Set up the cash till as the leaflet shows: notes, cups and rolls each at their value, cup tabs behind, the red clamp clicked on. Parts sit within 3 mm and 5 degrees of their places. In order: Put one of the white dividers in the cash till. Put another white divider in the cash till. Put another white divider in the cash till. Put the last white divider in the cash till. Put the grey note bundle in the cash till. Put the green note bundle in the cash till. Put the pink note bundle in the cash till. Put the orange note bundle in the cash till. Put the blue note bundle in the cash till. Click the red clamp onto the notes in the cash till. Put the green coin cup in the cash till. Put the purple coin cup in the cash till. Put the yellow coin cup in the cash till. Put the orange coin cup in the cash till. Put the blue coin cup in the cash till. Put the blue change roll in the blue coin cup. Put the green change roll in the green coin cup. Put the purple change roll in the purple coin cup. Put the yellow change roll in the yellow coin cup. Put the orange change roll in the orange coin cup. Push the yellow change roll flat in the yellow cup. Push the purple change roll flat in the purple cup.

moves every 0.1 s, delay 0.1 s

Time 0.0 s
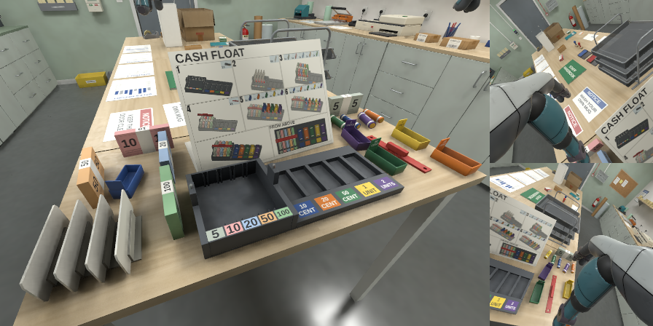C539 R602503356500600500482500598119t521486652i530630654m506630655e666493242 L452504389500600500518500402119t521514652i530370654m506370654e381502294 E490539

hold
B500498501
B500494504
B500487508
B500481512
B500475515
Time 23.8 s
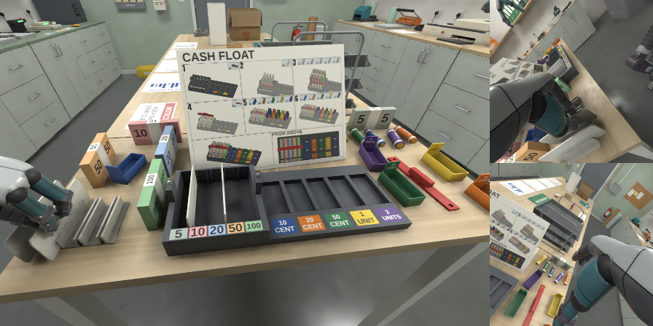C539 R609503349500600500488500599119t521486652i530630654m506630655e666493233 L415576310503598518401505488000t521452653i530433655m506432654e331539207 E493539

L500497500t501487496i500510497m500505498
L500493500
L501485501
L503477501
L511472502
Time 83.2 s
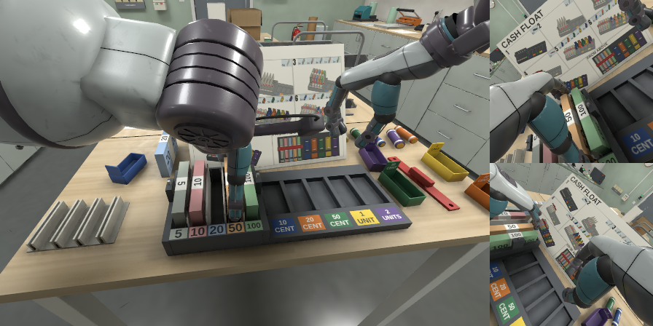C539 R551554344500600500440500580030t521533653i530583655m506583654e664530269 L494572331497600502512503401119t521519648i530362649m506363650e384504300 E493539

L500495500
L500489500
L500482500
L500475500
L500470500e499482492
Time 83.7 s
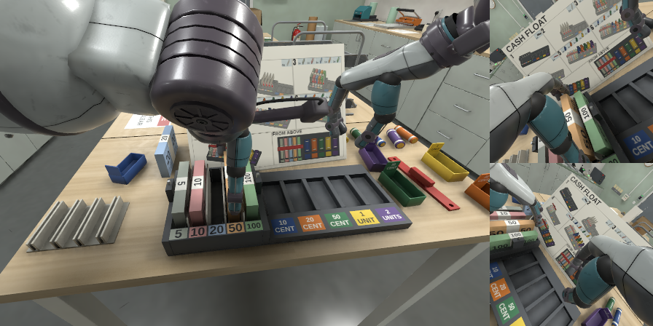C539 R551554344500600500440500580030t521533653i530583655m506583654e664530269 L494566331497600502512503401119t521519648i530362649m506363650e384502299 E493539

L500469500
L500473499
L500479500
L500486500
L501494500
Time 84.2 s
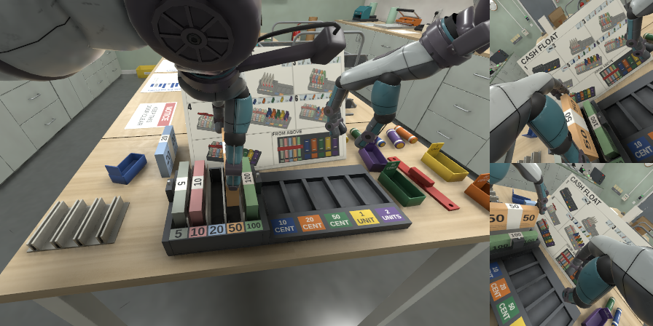C539 R551554344500600501440500580030t521533653i530583655m506583654e664530269 L494552331497600502512503401119t521519648i530362649m506363650e383495296 E493539

hold
hold
hold
L499508496506500501500t501493502i498511503m501502500
L499518493511499501500e503501503
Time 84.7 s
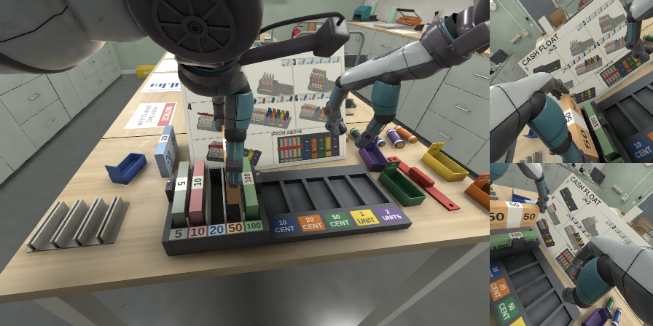C539 R551554344500600500440500580030t521533653i530583655m506583654e664530269 L494552331497600503512504401119t521519648i530362649m506363650e384494296 E493539

L500523494508499501500e505505506
L501522498503500500500e502509506
L500516498e501506503
L500509497e502503502
L500508498498500500500
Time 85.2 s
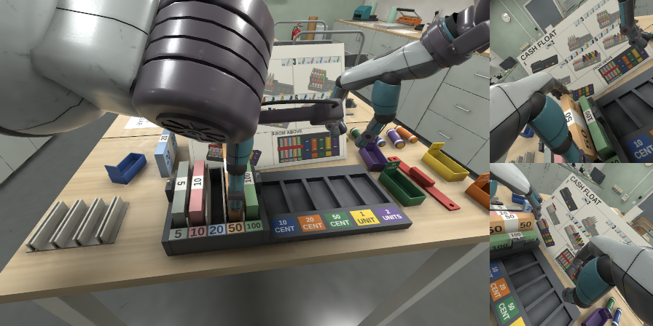C539 R552554344500600500440500580030t521533653i530583655m506583654e664530269 L494562329496599513513513402119t522519648i530363649m506363650e385497298 E493539

L500512501496500500500
L499516504494500499500
L499518505493500499500
L499514504494500499500t499493502i499511504
L500509503
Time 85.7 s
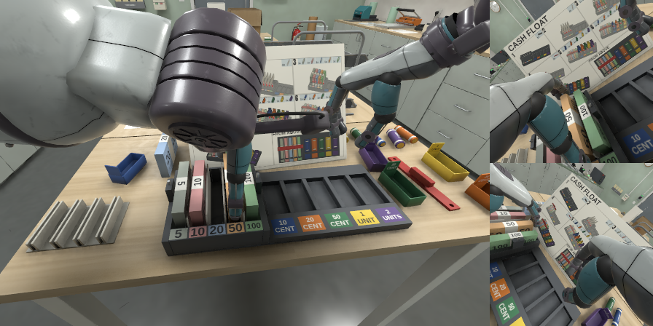C539 R552554344500600500440500580030t521533653i530583655m506583654e664530269 L494570330497600504513504401119t522519648i530363649m506363650e384502300 E493539

L500504502499500500500
hold
L500499500
hold
L500500500t499494501i500507502
Lt500498501i500502501m500501500
L500501500t500501500i499500500m500499500
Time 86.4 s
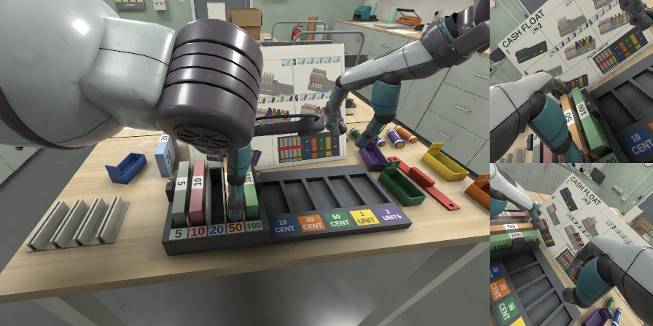C539 R551554344500600501440500580030t521533653i530583655m506583654e664530269 L494571331497600502513503401119t521519648i530362649m506363650e384504300 E493539

Li499500500
L500501500t500501499i500500499m500499499
L500500500t500501499i500499499m500499499
L500499500t499503497i500497497m500497497
L500497500t500507495i500493495m500493495e500494498
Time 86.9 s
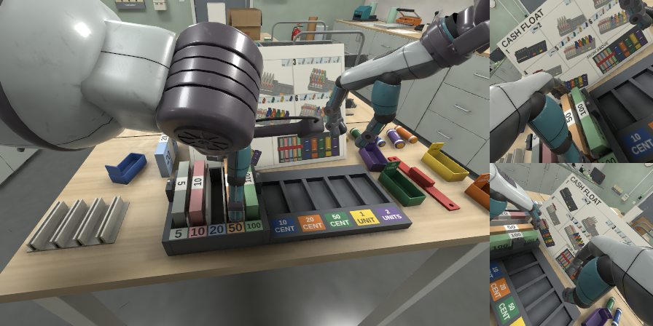C539 R551554344500600500440500580030t521533653i530583655m506583654e664530269 L494572331497600503513503401119t522522647i530361647m506362649e384505300 E493539

L499496499t501507496i500494496m500493496
L495493497t498505498
L487489495t500502499
L473485493m500499500
L460483493500501499500e459500464
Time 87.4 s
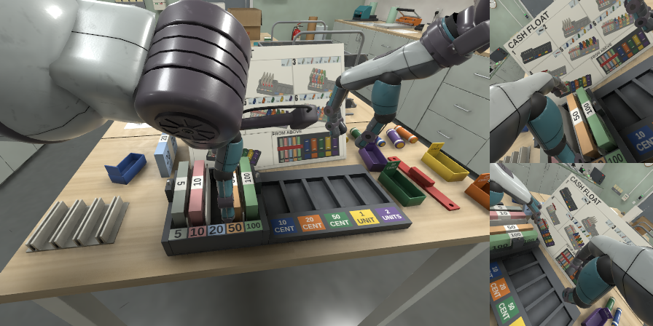C539 R551554344500600500440500580030t521533653i530583655m506583654e664530269 L490568330497600503513503401119t521530643i530355643m506355644e381502297 E493539

L448487497e449506453
L441494503e447514448
L440500514e451521449
L443501524e460522454
L450502534500501500500e472521465
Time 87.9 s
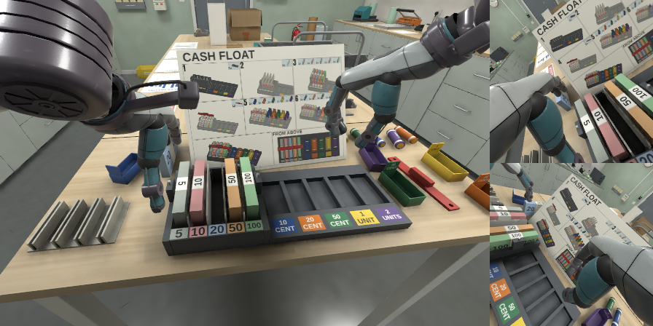C539 R552554344500600501440500580030t521533653i530583655m506583654e664530269 L461564332498600502512503401119t522530642i530355643m506354645e356508274 E493539

L460502544e484515480
L473503553e497508499
L487505557500500500500e507505515
L499507556e515503526
L507509550501500500500e517502528
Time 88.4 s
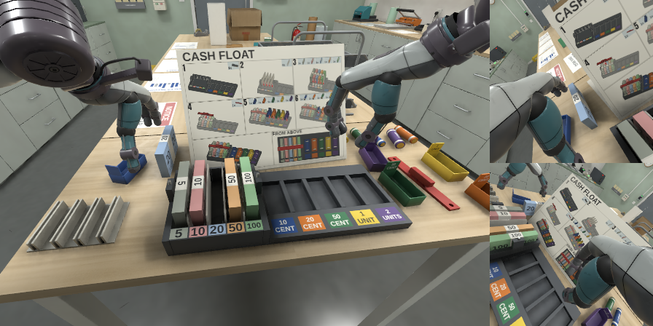C539 R552554344500600501440500580030t521533653i530583655m506583654e664530269 L445565358499600501510501401119t522530642i530355643m506354645e350515267 E493539

L510508537
L509507523
L506504511
hold
hold
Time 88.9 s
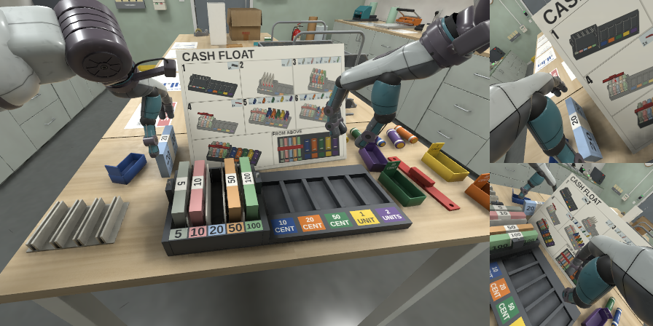C539 R551554344500600501440500580030t521533653i530583655m506583654e664530269 L448569372499600502510502401119t522530642i530354643m506354645e357516278 E493539

hold
hold
L500500500
L500503500
L501508500
L502512500500501499500
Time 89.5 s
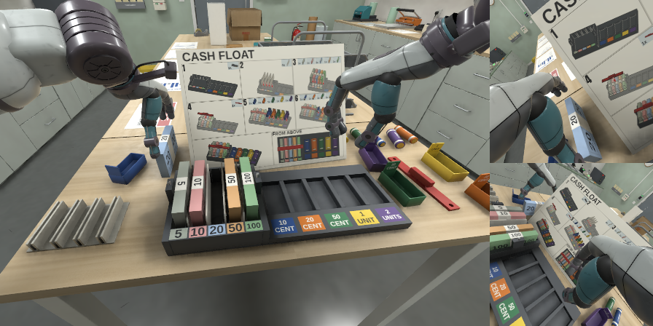C539 R551554344500600501440500580030t521533653i530583655m506583654e664530269 L448570372499600502511502401119t522530642i530354643m506354645e356516278 E493539

L501513500
L500510500
L500505500
hold
hold
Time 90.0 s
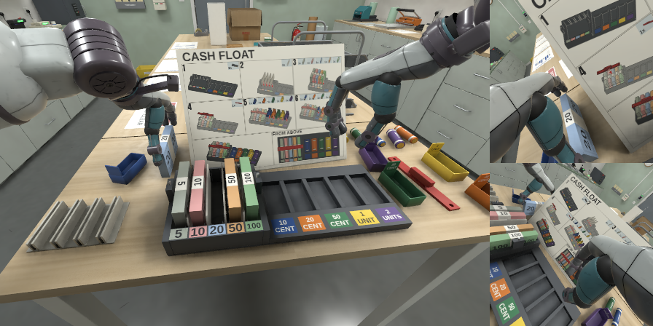C539 R551554344500600501440500580030t521533653i530583655m506583654e664530269 L449575372500600502510502400119t522530642i530354643m506354645e356519278 E493539

Lt500496502i500503502m500504502
Lt500493505i500506505m500507505
Lt500490507i500509507m500510507
Lt500492505i500505503m500504503
Lt500499500i500506503m500505503
Lt500497500i500509504m500505502
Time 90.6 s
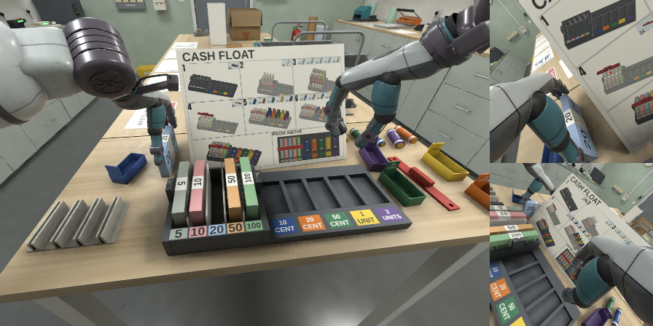C539 R551554344500600501440500580030t521533653i530583655m506583654e664530269 L449574372500600502510502400119t521523648i529361648m506362651e356519278 E493539

Lt500493501i500512505m500507502
Lt500487504i500513505m500507502
L500499499t500485504
L500495498
L500487491t500488503e499489495
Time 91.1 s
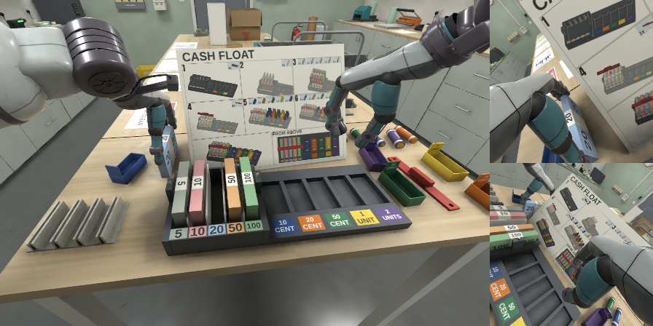C539 R551554344500600501440500580030t521533653i530583655m506583654e664530269 L449574372500600503510503401119t522520648i530365651m506365653e356519278 E493539

L501478480500500501500t499492502
L504470467501499501500t499494501i499510504m501506501
L506467456501499500500t499496500i499509503m501505500
L510464450501499501500t499498500i499508503m501504501e492481482
L515462449501499501500t499499500i498507502e499477488
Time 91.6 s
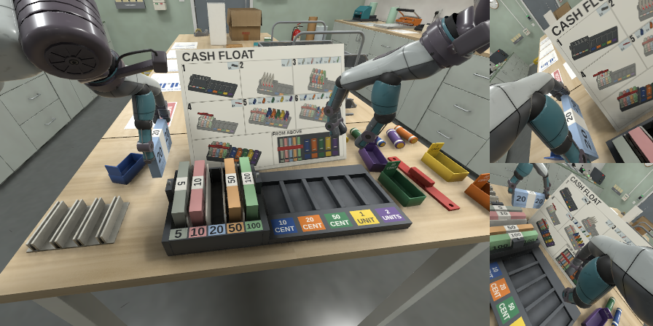C539 R552554344500600500440500580030t521533653i530583655m506583654e664530269 L451561356499600504511504401119t522519648i531364651m505365652e353514272 E493539

L522463451501499501500t499496502i498508503e504476495
L529468454501500501500t499493502i498509503m502504500e511484508
L537477459501500502500t499493502i499508503m502503500e520485522
L546489466501499502500t499495501i498507502m502502500e531479533
L550501477502499502500t499497500i498507502e539478539
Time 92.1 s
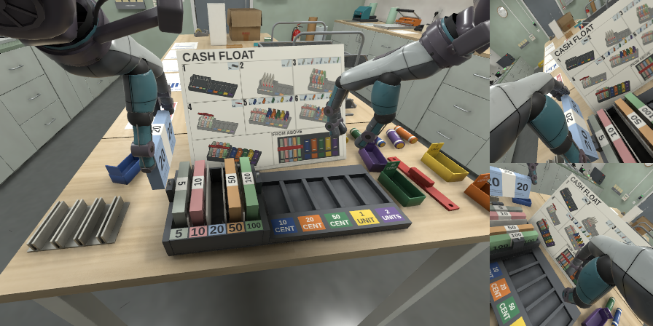C539 R552554344500600500440500580030t521533653i530583655m506583654e664530269 L466545332497600509512509401119t522520648i531363650m505366653e356504272 E493539

L549511488502499502500t500498500m501502500e545483542
L540515497501499501500e539490536
L526515502t500493502i498509504m501503501e527497524
L512509503501500500500t499488503i498512504m501504501
L504504501i498514505m502505501
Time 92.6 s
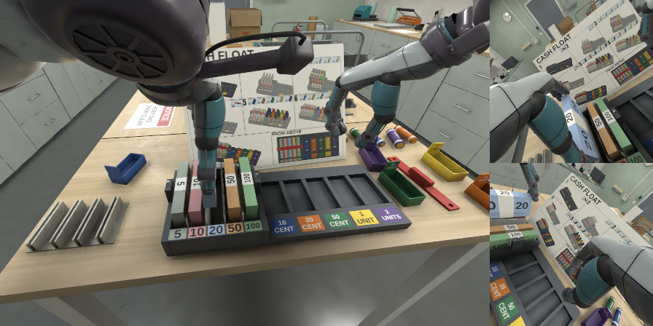C539 R551554344500600500440500580030t521533653i530583655m506583654e664530269 L485551328495599512513512402119t522520648i530362650m505366653e375496290 E493539

Lt499492502i498512504m502505500
Lt499495501i498511503m502504500
L500499500t499497500i498510503m502503500
L500504500500500499500t499498500i498509503
L499513500501501497500t499495501i498510504
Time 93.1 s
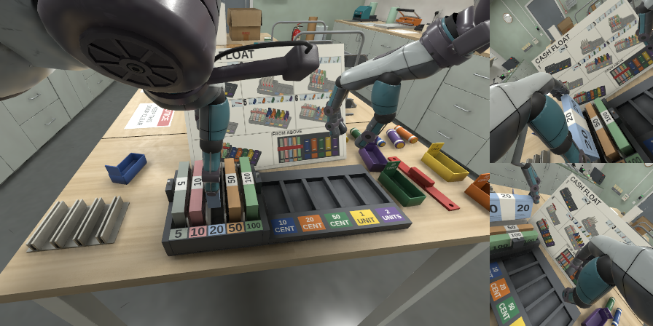C539 R551554344500600501440500580030t521533653i530583655m506583654e664530269 L486551329495599512513513402119t522520648i530362650m506366652e377497291 E493539

L499520500502501497500t499490503i498512504m501505501
L499523500t499487503i498514504
L500519499t499488503
L501512497t499490502i498512504m502505501e501503502
L501508497499500500500t499491502
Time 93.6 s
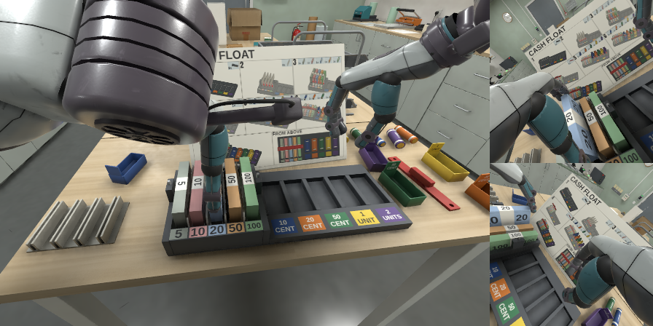C539 R552554344500600500440500580030t521533653i530583655m506583654e664530269 L486561328498599514513514402119t522519649i530362650m506366652e375504293 E493539

L500509500497500500500
L499514504495500499500t499493502
L499518506493500499500t499494501i497513505
L499516505494500499500t499494501i497512504m502505501
L500511504496500499500t499495501i497511504m502504501
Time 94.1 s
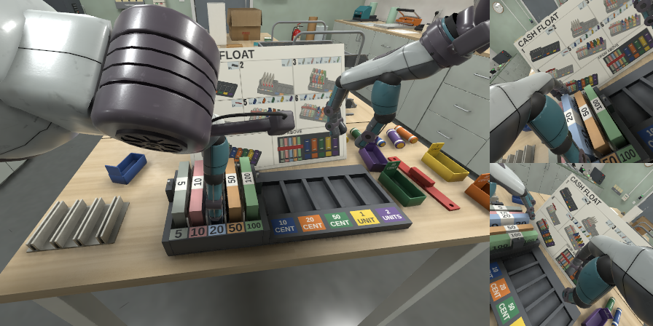C539 R552554344500600500440500580030t521533653i530583655m506583654e664530269 L486569329499600506513506401119t522519649i530361650m506365652e375508294 E493539

L499506502498500500500t499496501i498510504
L499502501t499497501
L500500500m502503500
Lt500498500i498509503m501502500
Lt500498500i499508503
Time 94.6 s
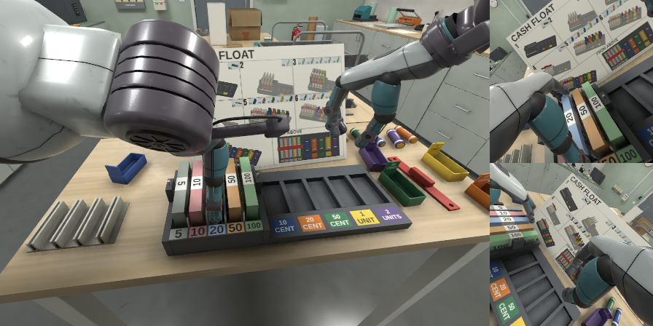C539 R551554344500600501440500580030t521533653i530583655m506583654e664530269 L486571330499600504513504401119t522520648i530362650m506366653e374510295 E493539

L500496500t500499499i499506502
L500489500t500497501i499507503e500491497
L500481499t500493502i499510503m501503500e501485495
L500474499t500489504i499512504m501504501
L500471500t499490503
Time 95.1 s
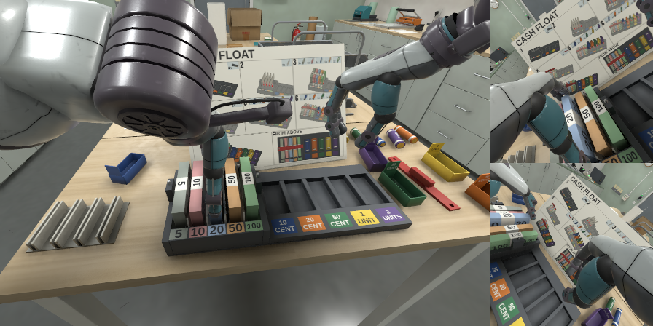C539 R551554344500600500440500580030t521533653i530583655m506583654e664530269 L486565330499600504513504401119t522520648i530363650m506366652e374507293 E493539

L500469500t499491502i499511504
L500473500t499492502i499510504
L501478500t500495501i499509503m500503500e501486495
L501486500t499497500i498509503
L500493500t500498500i499508503m501503500
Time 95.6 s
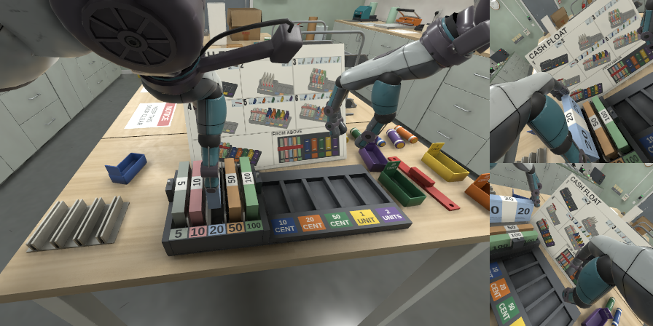C539 R551554344500600500440500580030t521533653i530583655m506583654e664530269 L486552330499600504513504401119t522519648i530362650m506365652e374500291 E493539

Li499508503
Lt499493502i499510504m501503501
Lt499490503i499512504m501504501
L500505499504500501500t499490503
L500515496510500502500t499492502i499511504
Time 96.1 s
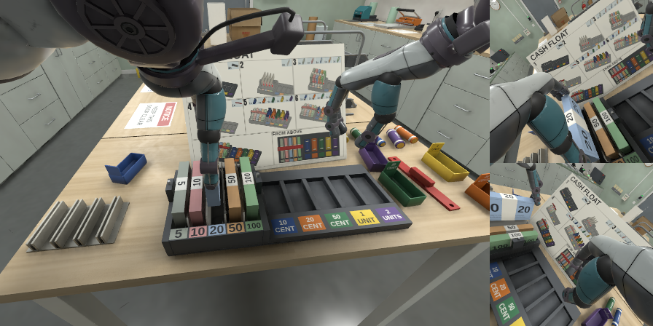C539 R551554344500600500440500580030t521533653i530583655m506583654e664530269 L486551330499600504513504401119t522520648i530363650m506365653e374499290 E493539

L501522495511501501500t499494501i498509503
L500524497t499496501i498509503m501503501
L500519498t499497501i499508503e501508504
L500512497i499508503
L501507498499500500500m501502500
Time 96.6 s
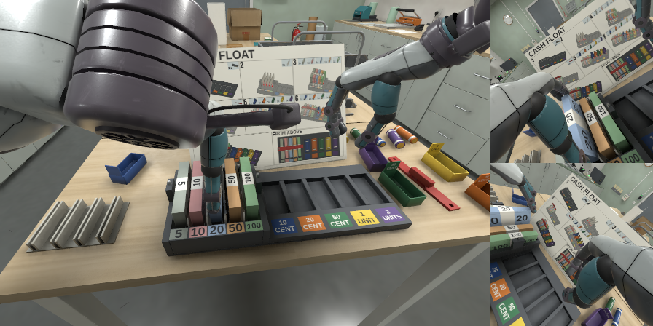C539 R552554344500600500440500580030t521533653i530583655m506583654e664530269 L486562329498599515512516402119t522520648i530362650m506365653e375504293 E493539

L500510500497500500500t500498500i499507502
L499514503495500500500t500499500i499506502
L499517506494500499500m500502500
L499516506494500499500t499496501i499508503
L499512504496500500500t500492502i499509503m500503500e499505501
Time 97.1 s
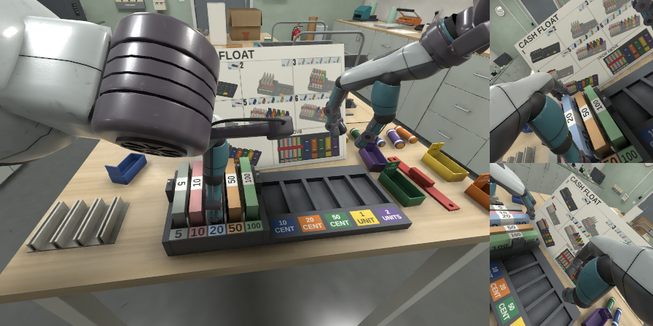C539 R551554344500600500440500580030t521533653i530583655m506583654e664530269 L486568330498600509512509401119t522521648i530363650m506366652e374508294 E493539

L500506502498500500500t500491503i499510504m501503501
Lt499492502
L500500500
Lt499494501i499509503
Lt499496500i499508502m501502500
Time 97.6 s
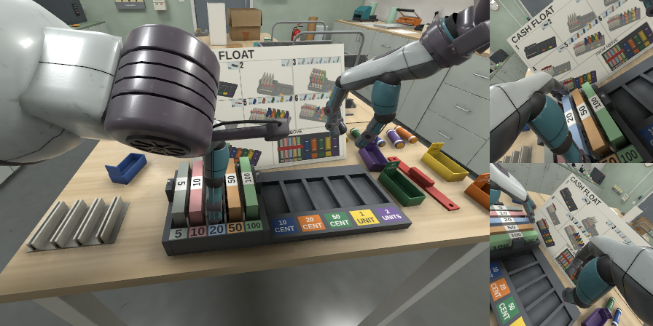C539 R551554344500600501440500580030t521533653i530583655m506583654e664530269 L486571331499600505512505401119t522520648i530362650m506366653e374509294 E493539

R503501500500503500500t500502500i500498500m500498501 L500501501t500498500i500504501m500501500
R507502501500507500500t500504499m501500500 Lt500500501i500499500m499500500
R514504502500514500500t500501500i500499500 L500501500t500500501m500499500
R522507502500522500500m500499500 Lt499500500i500499500
R529509503500529500500 Lt500500499i500500499m501498499
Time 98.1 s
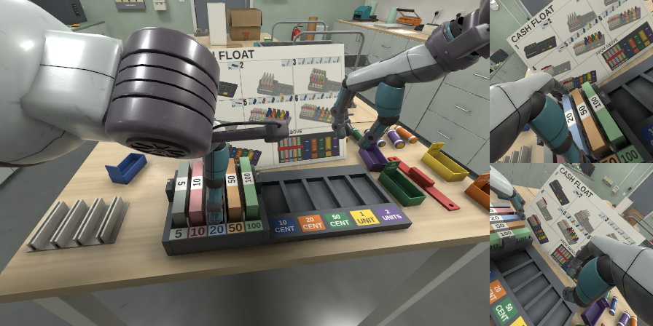C539 R556555345500600500453500588027t521535653i530581655m506583654e665530267 L486572331499600505512505401119t522522648i530361650m505365653e374509295 E493539

R534511504500535500500 Li500499499
R536512504500538500500 L500499500t500504497i500493495m500495496
R537512504500538499500e501500497 L500498500t499509494i500495494m500491494
R537511504500538498500e500498502 L498495500t498511493i500488488m500491493
R537511505500538499500e499499506 L493491500500501500500t497506496i500493492
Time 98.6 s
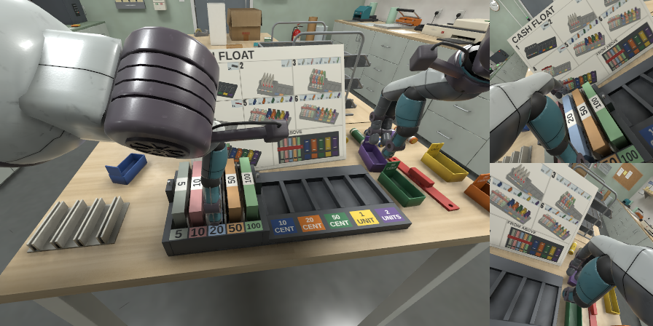C539 R574562347499600500516500599027t521535653i530582655m506581654e668533262 L486571331499600505512506401119t522528643i530358647m506357647e374510294 E493539

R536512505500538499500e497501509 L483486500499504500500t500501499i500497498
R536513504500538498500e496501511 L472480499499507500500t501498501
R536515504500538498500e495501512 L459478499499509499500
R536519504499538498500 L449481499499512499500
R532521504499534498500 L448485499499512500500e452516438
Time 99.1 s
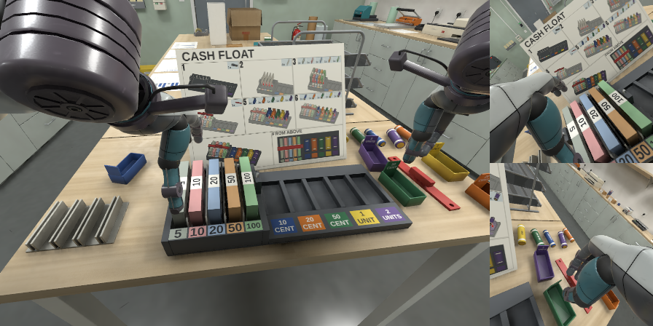C539 R594568349498600501576501565027t521535653i530582655m506581654e667532264 L471562330499600504501504400119t521530642i530353643m506353644e361509280 E493539

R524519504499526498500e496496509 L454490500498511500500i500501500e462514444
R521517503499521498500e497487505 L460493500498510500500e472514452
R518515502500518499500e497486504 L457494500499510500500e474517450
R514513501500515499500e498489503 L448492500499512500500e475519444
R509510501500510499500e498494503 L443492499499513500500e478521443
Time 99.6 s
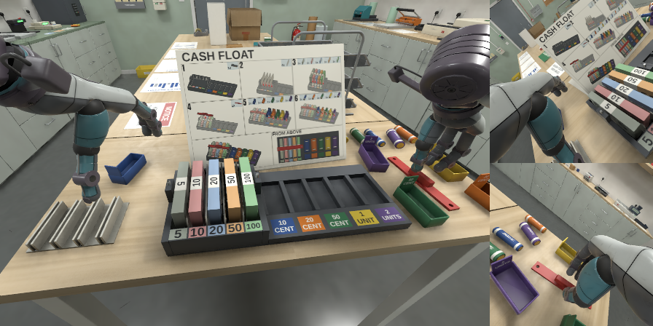C539 R606578351499600501597501526027t521535653i530582655m506581654e665529267 L446557330499600502479502402119t521530642i530354643m506353644e341518251 E493539

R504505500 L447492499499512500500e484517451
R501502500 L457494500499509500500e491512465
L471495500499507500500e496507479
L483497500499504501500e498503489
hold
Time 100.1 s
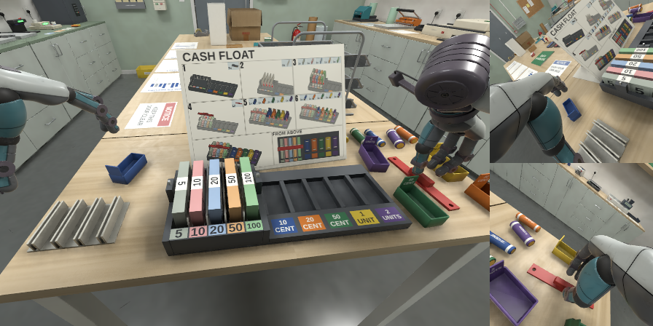C539 R608580351500600501598500520027t521535653i530582655m506581654e665528267 L424554330500600500462500408119t521530642i530354643m506353644e333526228 E493539

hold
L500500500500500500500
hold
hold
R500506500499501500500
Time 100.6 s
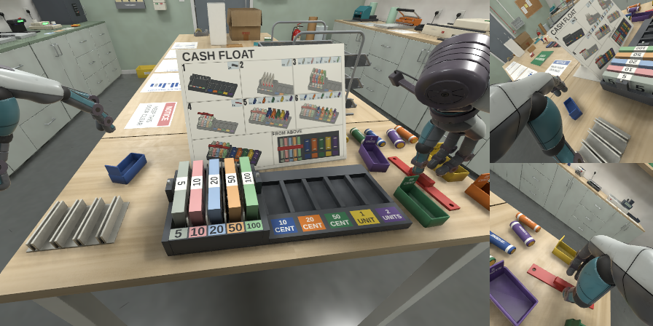C539 R608579351500600501598500520027t521535653i530582655m506581654e665528267 L422553329499600500461500408119t521530642i530354643m506353644e333526227 E493539

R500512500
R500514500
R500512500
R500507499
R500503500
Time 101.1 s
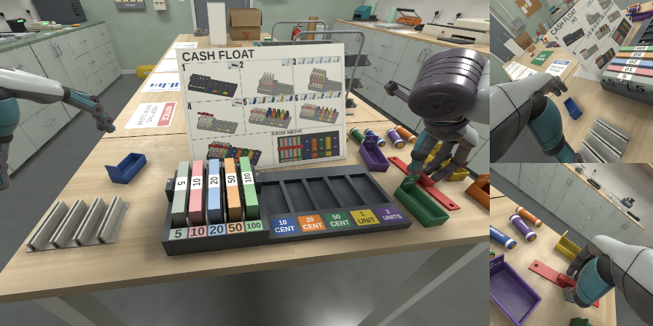C539 R608585351500600500598500519027t521535653i530582655m506581654e665529268 L422553329499600500461500408119t521530642i530354643m506353644e333526227 E493539

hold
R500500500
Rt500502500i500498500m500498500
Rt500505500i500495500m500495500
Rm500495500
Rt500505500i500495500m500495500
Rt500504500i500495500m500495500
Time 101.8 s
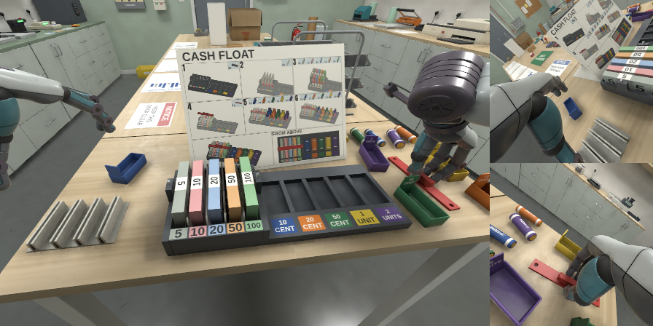C539 R608585351500600500598500519019t521538653i530578655m506577655e665529268 L422553329499600500461500408119t521530642i530354643m506353644e333526227 E493539

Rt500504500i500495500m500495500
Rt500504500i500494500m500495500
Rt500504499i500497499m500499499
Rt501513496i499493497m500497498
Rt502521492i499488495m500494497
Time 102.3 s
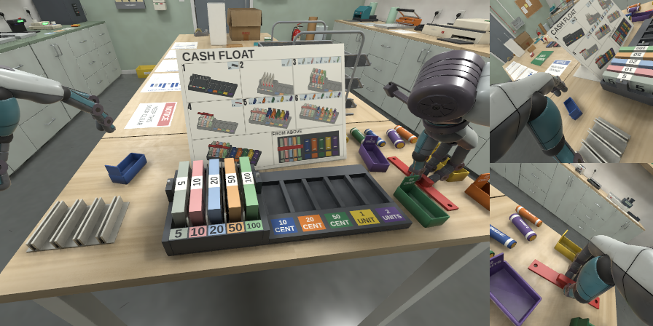C539 R608585351500600500598500519011t522541654i530572655m506572655e665529268 L422553329499600500461500408119t521530642i530354643m506353644e333526227 E493539

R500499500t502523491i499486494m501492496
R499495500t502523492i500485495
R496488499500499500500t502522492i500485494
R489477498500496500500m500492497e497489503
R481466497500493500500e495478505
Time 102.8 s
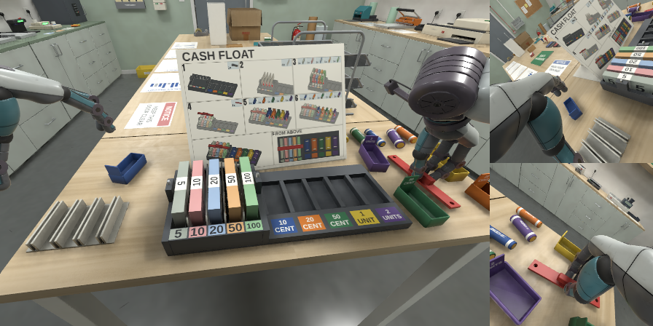C539 R607583351500600500598500520008t521544653i530572655m506573654e665529268 L422553329499600500461500408119t521530642i530354643m506353644e333526227 E493539

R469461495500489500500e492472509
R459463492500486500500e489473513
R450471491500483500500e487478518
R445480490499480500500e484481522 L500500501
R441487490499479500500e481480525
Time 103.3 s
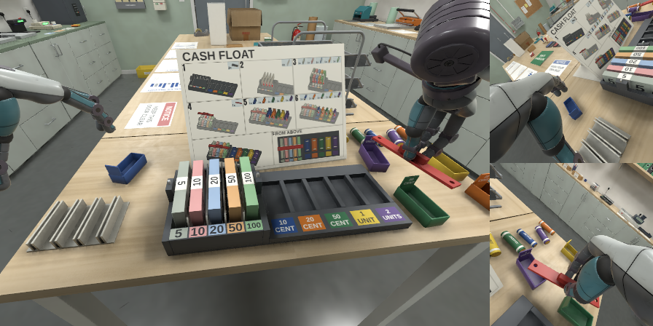C539 R589565347500600501591499541008t521543653i531572654m506573654e660517274 L422553329499600500461500408119t521530642i530354643m506353644e333526227 E493539

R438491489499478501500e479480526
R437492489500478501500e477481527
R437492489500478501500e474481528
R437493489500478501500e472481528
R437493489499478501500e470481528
